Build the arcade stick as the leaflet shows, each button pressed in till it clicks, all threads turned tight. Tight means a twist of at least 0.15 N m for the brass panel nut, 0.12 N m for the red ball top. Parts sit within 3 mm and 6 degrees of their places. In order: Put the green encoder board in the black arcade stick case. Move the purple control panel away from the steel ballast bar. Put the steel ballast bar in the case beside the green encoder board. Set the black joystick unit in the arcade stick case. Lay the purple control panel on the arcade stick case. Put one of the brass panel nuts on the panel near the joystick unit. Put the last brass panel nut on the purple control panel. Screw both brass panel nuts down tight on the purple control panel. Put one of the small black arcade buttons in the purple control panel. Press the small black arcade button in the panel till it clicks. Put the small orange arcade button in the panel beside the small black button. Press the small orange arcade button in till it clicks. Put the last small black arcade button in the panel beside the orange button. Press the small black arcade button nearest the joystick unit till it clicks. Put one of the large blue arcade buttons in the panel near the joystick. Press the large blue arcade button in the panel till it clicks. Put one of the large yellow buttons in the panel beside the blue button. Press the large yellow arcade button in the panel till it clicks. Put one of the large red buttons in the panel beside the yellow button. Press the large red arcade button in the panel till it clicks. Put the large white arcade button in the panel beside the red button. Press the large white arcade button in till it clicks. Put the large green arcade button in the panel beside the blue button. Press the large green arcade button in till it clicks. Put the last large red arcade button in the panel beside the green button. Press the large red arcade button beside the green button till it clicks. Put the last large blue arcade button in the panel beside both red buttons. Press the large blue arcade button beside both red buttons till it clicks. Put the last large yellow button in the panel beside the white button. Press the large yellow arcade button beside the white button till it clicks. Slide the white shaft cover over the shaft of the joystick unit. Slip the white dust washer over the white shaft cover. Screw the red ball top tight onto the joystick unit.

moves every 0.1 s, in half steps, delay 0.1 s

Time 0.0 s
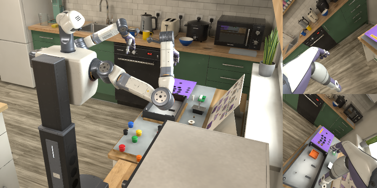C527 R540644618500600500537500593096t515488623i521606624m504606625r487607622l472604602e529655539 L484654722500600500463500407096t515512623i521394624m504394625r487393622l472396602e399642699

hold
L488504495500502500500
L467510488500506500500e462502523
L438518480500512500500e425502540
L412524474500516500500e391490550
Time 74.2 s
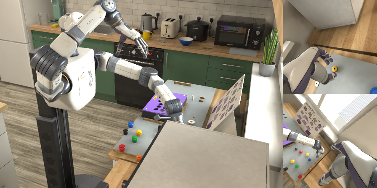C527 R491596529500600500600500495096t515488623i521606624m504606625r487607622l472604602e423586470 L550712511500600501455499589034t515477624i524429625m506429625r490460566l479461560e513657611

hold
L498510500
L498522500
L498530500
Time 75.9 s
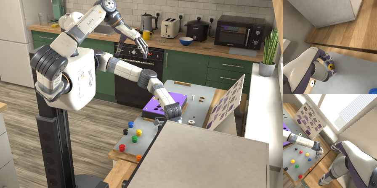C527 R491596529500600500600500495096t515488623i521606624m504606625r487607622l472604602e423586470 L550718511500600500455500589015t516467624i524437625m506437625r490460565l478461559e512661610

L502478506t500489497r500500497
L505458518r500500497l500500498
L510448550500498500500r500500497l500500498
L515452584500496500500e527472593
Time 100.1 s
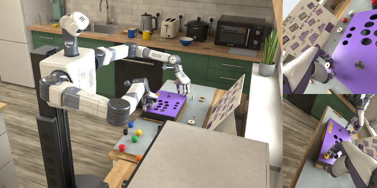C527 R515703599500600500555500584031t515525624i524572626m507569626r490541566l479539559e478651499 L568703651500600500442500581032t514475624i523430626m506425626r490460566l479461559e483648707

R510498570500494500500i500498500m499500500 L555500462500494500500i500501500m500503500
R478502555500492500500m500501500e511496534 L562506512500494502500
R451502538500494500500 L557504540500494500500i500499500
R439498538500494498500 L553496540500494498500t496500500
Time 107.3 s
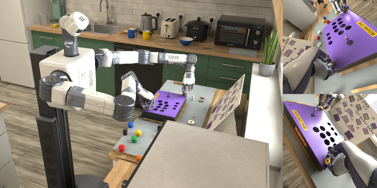C527 R512704603500600499600500510003t507537622i523559624m506552620r490543556l478542551e482656517 L576703652502600500525500597001t514467625i522458618m505443625r490460566l479461560e505653684

Rt516519493i499489496 Lt501499499i516457509m501498500
Rt508509498i499495499 L483500482500504502500t501509499i514447506m501486499
R494492510t500499500i499501500m500501500 L483500482i512447506m502484499
Rt500498500i499503500m500503500 Li511448507m502483500
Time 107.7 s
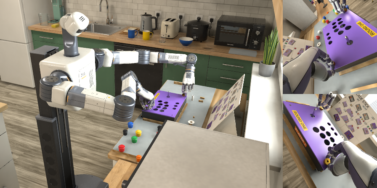C527 R512704603500600499600500510004t506536622i523559624m506552620r490543556l478542551e482656517 L576703653501600501524499597007t514470624i522456618m505440624r490460566l479461560e505652684

R494492508502498500500t501496500i500505500m500505501 Li510447506m502485501
R492492506502466500500t506492501i501509501m500512503r500498502l500499501 L483500476498472502500i509447506m503487502e477502535
R492494506502422500500t510490502i501506501m501516504r500498506l501498505 L483500476498426502500i508446506m503489502e442498578
R494496498500392500500t513492502i501504501m501515504r500500505l500499504 L487498478498396500500i507445506m501500501
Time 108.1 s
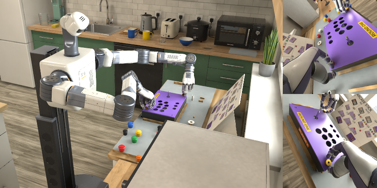C527 R512703605500600500597500523020t506528623i523566625m505560622r490541557l478541552e482656516 L575703654501600501512499599021t515475624i521454619m508424625r490460566l479461560e504652686

R498498494500390500500t508497501m501506502r500500503l500499503e486476434 L491500474498392500500i505446505m499506500
R504500490502396500500t502500500i501501500r500500502l500500502e491468454 L499502470496398500500m498510500
R506500492504404502500t499502500r500500502 L505502470496406498500m498511499
R506500494504412502500i500501500r500500502l501500502 L507502472496412498500m499511499
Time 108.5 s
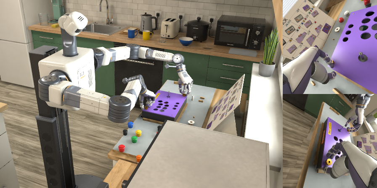C527 R511703605500600499558501581030t516523624i524568625m507569625r490541562l478540556e480651504 L573702654499600502445498583022t515475624i521452620m506425626r490460566l479461560e489650703

R508500496504428500500r500500502 L511500474498428496500m500510499
R508504496502458500500r500500502l500500502 L515500478498458496500m500510498
Rr500500502l500500502 L519500479m500511497
R506504496 Li506446505
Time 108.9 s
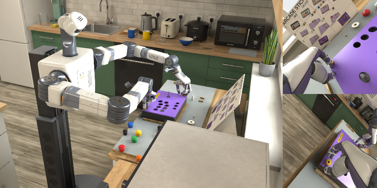C527 R511702605501600500522500598029t515525624i524569625m507569625r490541565l478540558e479652503 L572703653500600501417499556019t515475624i521453619m506428627r490460566l479461560e483648707

Rr500499501 Li507445506m501510497
Lm501510497
Lm501511497
R508504494
R510506492 Lm500511496
R512506492 Lm500511496
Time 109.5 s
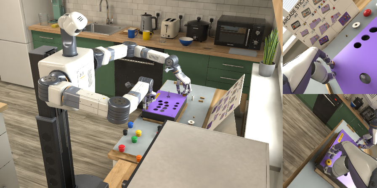C527 R511702605501600500522500598029t515525624i524569625m507569625r490540566l478540559e479652503 L572703652500600501417499555018t515475624i521455619m506429626r490460566l479461560e483648707

hold
Lm500512495
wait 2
R506504496t500506500i500494500m500494500 L515500484t500492500i506473509m500506498
R506506496t500511500i500489500m500489500 L515502484t500495500i504482507m500504499
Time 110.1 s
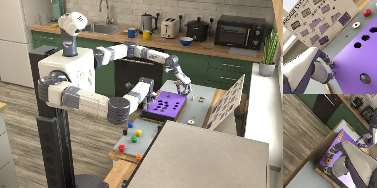C527 R512703604500600500522500598029t515525624i524569625m507569625r490540566l478540559e479652503 L572703652500600501417499555017t515475624i521455619m506430625r490460566l479461560e483648707

Rt500508500i500492500m500492500 L516502484498500500500t501488497i502488505m500507498r500500498l500500498
R506504496t500506499i500498499m500498499r500500499 Lt502482493i501492504m500511496r500500497l501500497
Rt501515495i498494497m499495497r500500497l501500498 Lt503477491i501493504m500512495r500500497
Rt502524490i498488495m499490495 Lt502486495i502489506m500507497r500500497l501499497
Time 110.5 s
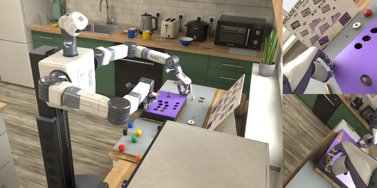C527 R512703604500600500522500598016t515531625i524562626m507562625r490540566l478540559e479652503 L573703652500600501417499555005t515467623i520459617m506433625r490460564l479461558e484648707

Rt502524490m499490495r500500497l501501497 Lt502493499i502488507m500505499r500500497
Rt502525490i498485495m500490496r500500497 Lt501502501i503484508m500501500r500500497l500500498
Rl501500498 Lr500500497l500500498
Ri497485495r500500497l500500498 Li504483508r500499498
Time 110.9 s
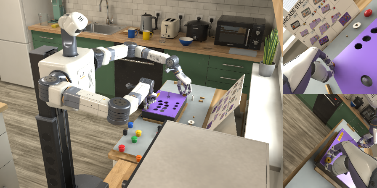C527 R512703604500600500522500598012t516534623i525562625m506559624r490540562l479540556e479652503 L573703652500600501417499555006t514468624i520460617m506434625r490460561l479460555e484648707

Rl500500498 Ll500499499
R504502498500504500500 L508500490500504498500r499498500l500499500
R504502498500528500500r500501497l500501498e498502496 L508500490500530500500t501497500i503485508m500503500r499499501l500500501
R504502498500558500500e498508498 L508500490500560500500
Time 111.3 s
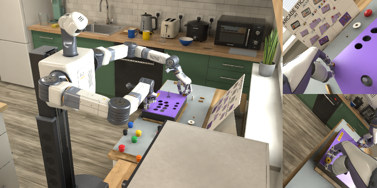C527 R512703604500600500523500597012t516534624i525562625m506559624r490540559l479540554e479652503 L573703652500600501417500556008t514469624i520460617m506433625r490459559l479460554e484648707

R504502498500582500500 L508500490498582500500r500500501
R506502498500590500500r500501499l500501498 L508502488498590500500t501497499
R506502498500594500500 L506502486498596500500i503486506m501503499
R508502496500594500500t508525490r500501499 L504502486498596500500e566510436
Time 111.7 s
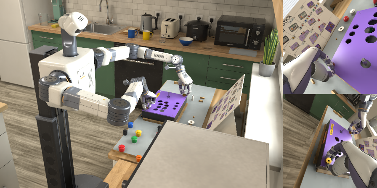C527 R511703604500600500564500577011t511534623i525560625m506560624r490541557l478541552e479653503 L574703652500600501450499586007t514468624i520459619m505433626r490459560l478460555e489650703

R506500496500596500500 L502502484498598502500
R502500498500594500500t511525489m499495497r500502499 L498500486500596502500
R502500500500572498500m500498499 L496500484500574502500
Rt514525490i497487495 L492498486500540502500
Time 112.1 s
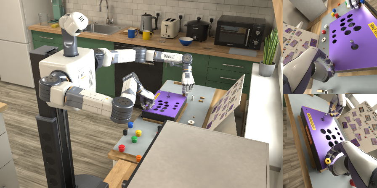C527 R512704603499600500597501526007t508535623i524559625m506554622r490542556l478542551e481656513 L575703652501600500509500600007t514469624i520460618m505434625r490459560l478460555e501652689

Rm500500501
Rt515523491m500497499
R500498504498500500500t515524490
Rt516524490
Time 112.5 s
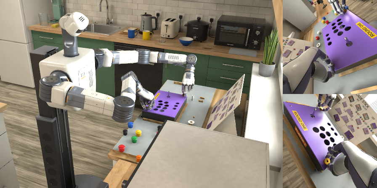C527 R513704603500600500600500510004t508536622i524558624m506553622r490543556l478542551e482657516 L575703652501600500525500597007t514469624i520461617m505434625r490459560l478460555e505652684

R498498504500500500500
Rt517525489
Lt501497500i504483508
Rt517524489i497488495 Lt501500500i504478508m501500500r500500502l500500502
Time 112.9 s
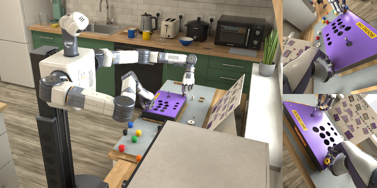C527 R513704603500600500600500509003t509536622i524558624m506551621r490543556l478542551e482657517 L575703652501600500525499597007t514470624i520461617m505434625r490459560l478460555e505652684

Lt501504500i504473508m501498500l500500503
Rt518524489 Lt501506500i504475508m501497500r500500502l500500503
Lt501504500i504472509m501497500r500500502
Li504464510r500500502l500500502
L494494486498486500500i505458510r500500502
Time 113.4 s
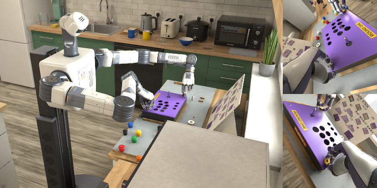C527 R512704603500600500600500509004t509536622i523558624m506551621r490543556l478542551e482657517 L575703652500600501525499597015t515475624i520459616m506430625r490459563l478460558e505652684

L502498486498442498500i505454508r500500502
Rt518522490i497485494 L508508492500402500500i503468503m501502500l501501501
R502498510 L502504504500384500500i499504500m500501500r500501501e419486593
L498498506498386498500i498517500
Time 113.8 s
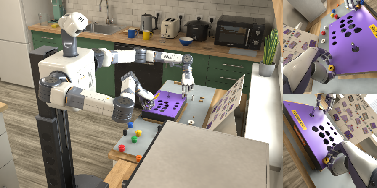C527 R512704602500600500600500509003t513537622i523560625m506551620r490543556l478542551e482657517 L574703650500600501493499600038t515475624i526412625m506430625r490459565l478460559e498653693

Ri499487495 L498498504498396498500i498518500
L502502502496406498500
L500502504498422498500
L486504512498452500500
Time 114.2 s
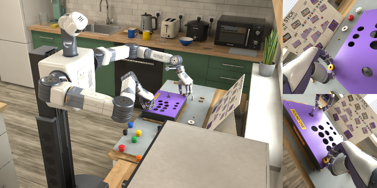C527 R512704602500600499600500509003t515537622i523558624m506550620r490543556l478542551e482657516 L574702650500600501430499572029t515475624i523430626m506431625r490460566l479461560e486649705

L472504511
L458504487
L463506461m500504499
Rt503522491i499490497 L506506452m500509498e533502477
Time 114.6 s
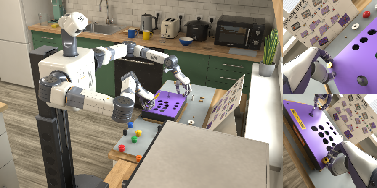C527 R513704602500600499600500509003t515536623i523558624m506550620r490543556l478542551e482657516 L570702650501600500416501555033t515475624i523430626m506423627r490460566l479461560e481647709

Ri499490496 L557502468m500505499
L568502506m500501500
Rt507522491i498485495m499496499 L547504541
Rt508521492i498487496 L536500559m500499500
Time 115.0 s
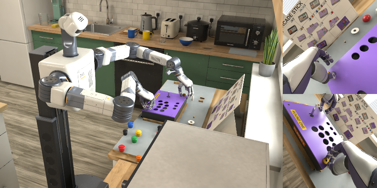C527 R513704602500600500600500509000t510541621i523558624m506551621r490543556l478542551e482657517 L575703643500600500417500555028t515475624i523431626m506432625r490460566l479461560e488648704

L530498565t495500500
Rt507518493 L498500576t489500500
Rt507514495i498489496m500496499 L464502569t484492499
Rt507510497i499492497m501498500 L442502512
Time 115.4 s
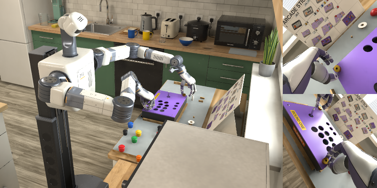C527 R513704602501600500600499509000t510542622i524557625m505552622r490543556l478542551e482657517 L579703654500600500417500555032t519479625i523431626m506431625r490460566l479461560e487648704

Rt507506499i499496499m501499501 L447498458t499499500
Rt507503500i499497500m501500501 L450498429
Rt507501501i499498500m500501501 L455500415
Rt509501501i500499500r500499501l501499501 L496500424t501500500i504512498
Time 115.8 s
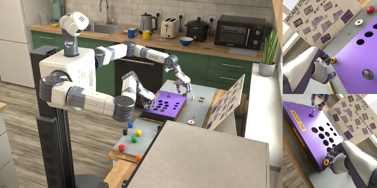C527 R514704603500600499600500509000t507541622i523554625m506554624r490543556l478542551e482657517 L572703654501600500416501554035t514475624i520420627m506431625r490460566l479461560e481647709

Rt509501501r500499503l501499502 L534500431i501513498
Rt509500501r500498504l501499503 L554498492i500504499m502505499e541504469
Rt507498501i500497499r500499504l501499503 L545502541i500499500
Rl500499503 L538500563
